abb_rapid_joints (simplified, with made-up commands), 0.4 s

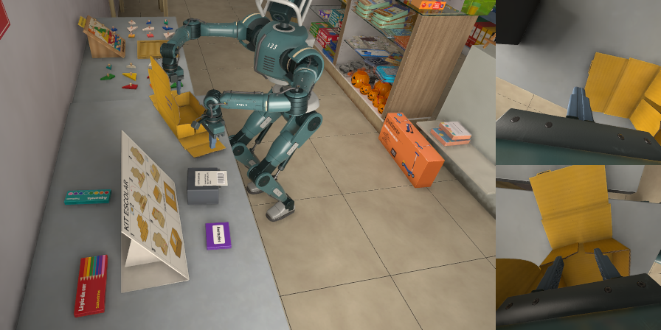R joints 90 27 -88 80 -91 91 -40, 532 -122 84, 1 0 -100, -100 -5 -1, 58. L joints 96 51 -101 89 94 -84 40, 509 295 67, 1 0 -100, 5 -100 0, 0. Torso joints 287. Base. Camera 987 1356 972, -40 -65 -65, -88 47 7
T_ROB_R: MoveAbsJ [89.6,26.8,-87.9,79.8,-91.0,91.4,-40.0], v10, fine, tool0;
T_ROB_R: g_MoveTo 58.0;
T_ROB_L: MoveAbsJ [96.4,51.1,-101.0,88.5,94.2,-84.0,39.8], v10, fine, tool0;
T_ROB_L: g_MoveTo 0.0;
Set_torso [287.4];
Set_base [0.0,0.0,0.0];

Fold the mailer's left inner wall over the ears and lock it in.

T_ROB_R: MoveAbsJ [88.1,26.3,-88.8,78.6,-91.2,90.7,-40.9], v30, fine, tool0;
T_ROB_R: g_MoveTo 59.7;
T_ROB_L: MoveAbsJ [91.2,49.8,-101.9,86.8,91.2,-79.2,38.9], v150, fine, tool0;
T_ROB_L: g_MoveTo 0.5;
Set_torso [286.4];
Set_base [0.0,0.1,0.0];
